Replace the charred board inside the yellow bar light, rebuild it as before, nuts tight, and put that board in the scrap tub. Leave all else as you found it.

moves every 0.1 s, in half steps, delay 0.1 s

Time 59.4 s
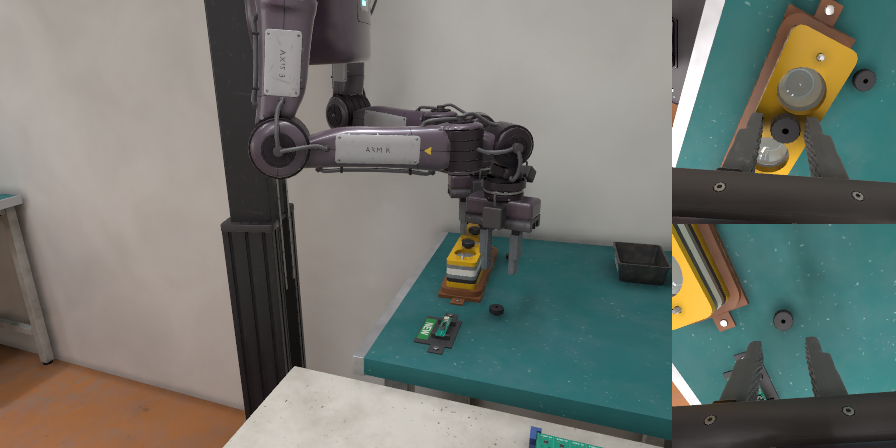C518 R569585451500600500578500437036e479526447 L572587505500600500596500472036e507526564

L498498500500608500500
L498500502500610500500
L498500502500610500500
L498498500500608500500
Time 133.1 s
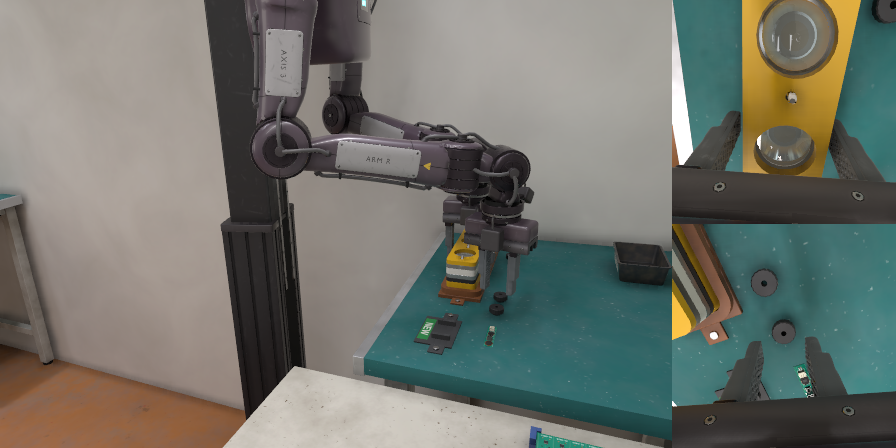C518 R569595451500600500577500437036e479526447 L568599496500600500591500459074e506526557

L500456502
L498436502
L504428504500504500462
L538452522500530500500
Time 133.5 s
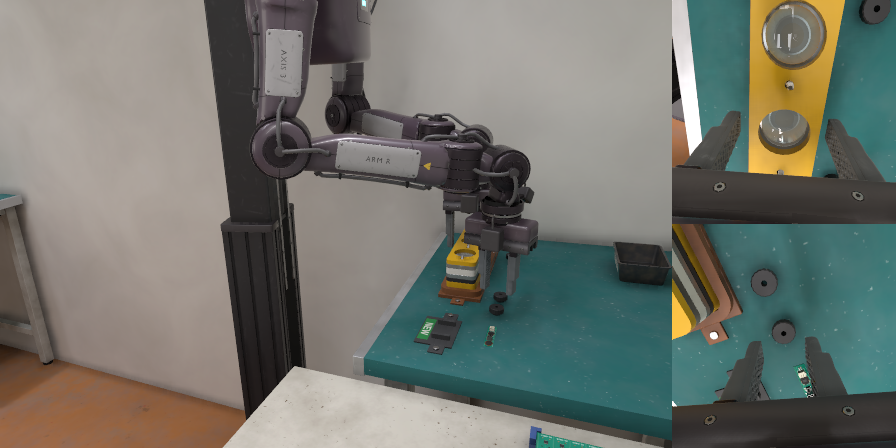C518 R569595451500600500577500437036e479526447 L568588496500600500591500458074e510526562

L572482542500560500500
L585496549500572500500
L585500551500574500500
L576518544500578500500
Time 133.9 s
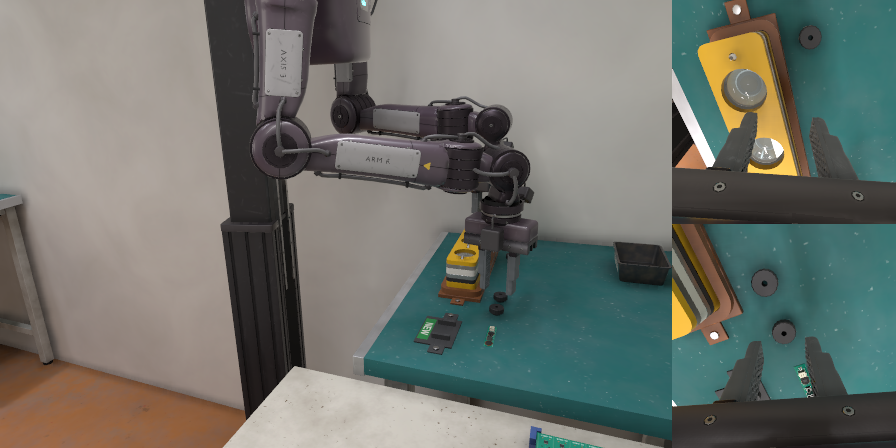C518 R569595451500600500577500437036e479526447 L584584505500600500564500423036e513526558

L561540536500580500500
L532550521500566498500
L507546507500544498500
L498526502500522498500
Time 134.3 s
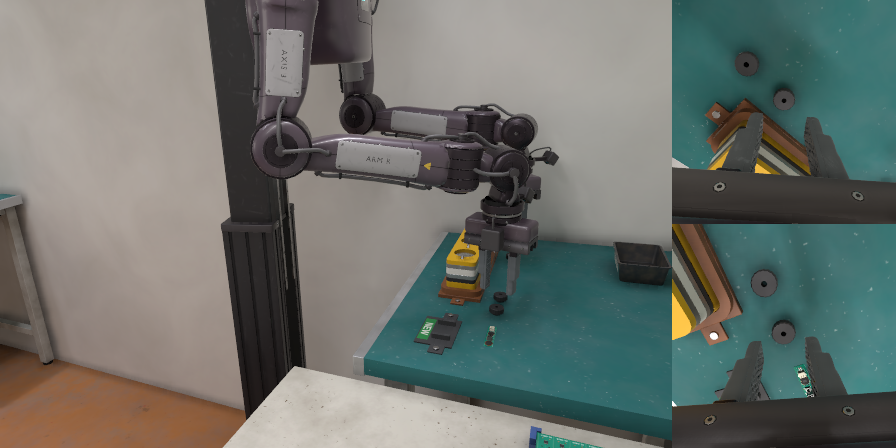C518 R569595451500600500577500437036e479526447 L595593511500600500516500401036e517526555

hold
L498500500500500500500
hold
hold
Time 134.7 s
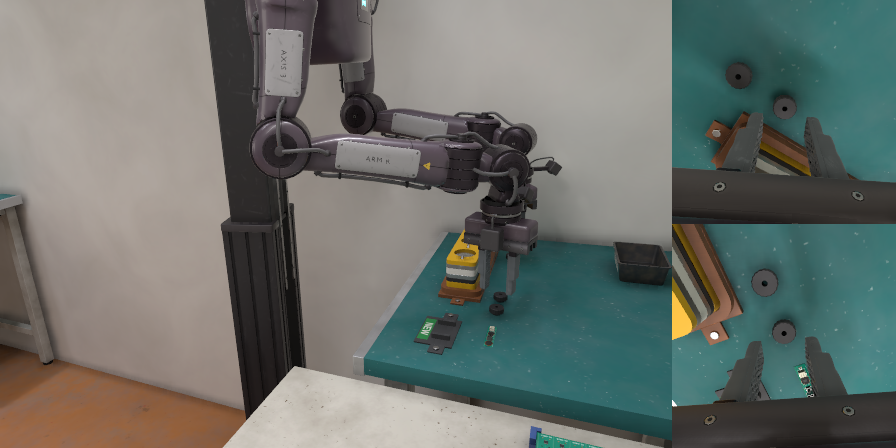C518 R569595451500600500577500437036e479526447 L595595511500600500510500400036e517526556

R500526502 L498526500
R498552502e515502510 L498552500e518498502
R500550500 L498550500
R500536500 L500536502
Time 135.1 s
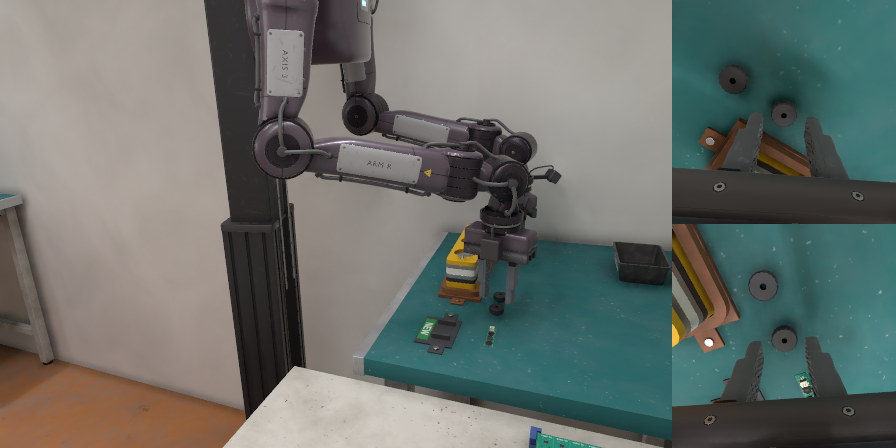C518 R569602451500600500577500437036e481526449 L595602511500600500510500400036e520526556

R498520502 L498520500
hold
hold
R498498500500500500479 L498498502500500500479
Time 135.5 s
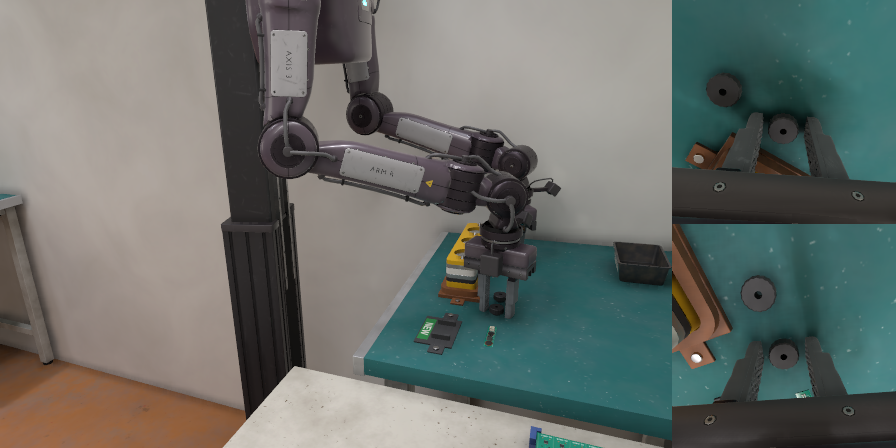C518 R569606451500600500577500437036e481526449 L595606511500600500510500400036e521526556

hold
hold
hold
hold
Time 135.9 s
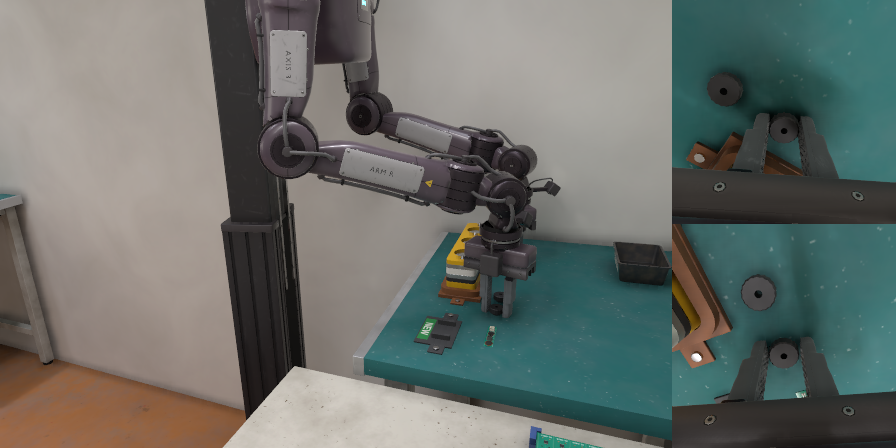C518 R569606451500600500577500437023e482526449 L595606511500600500510500400023e521526556

hold
R498498500500500500492
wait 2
R498470500500486500500 L498470500500484500500
R498442500500468500500 L498442500500464500500
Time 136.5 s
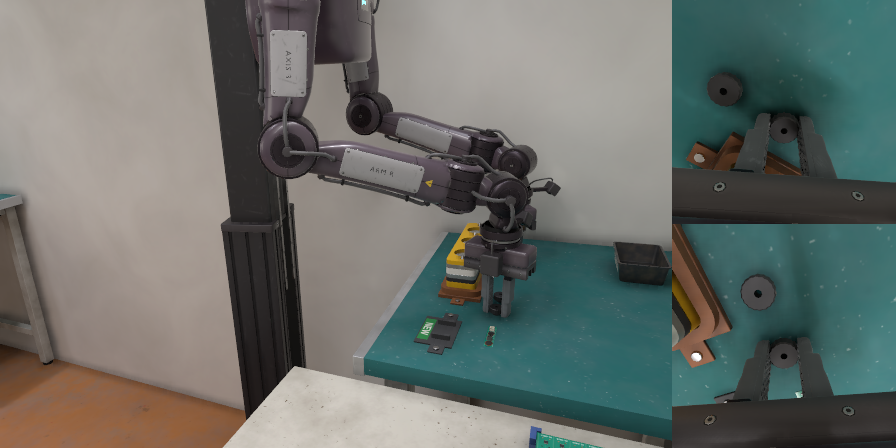C518 R569604451500600500580500440022e481526448 L595604511500600500515500401023e520526555

R496436502500438500500 L498436500500434500500
R496442500500412500500 L498442500500408500500
R500446500500402500500 L498446500500398500500
R500450504500398500500 L498452502502396500500
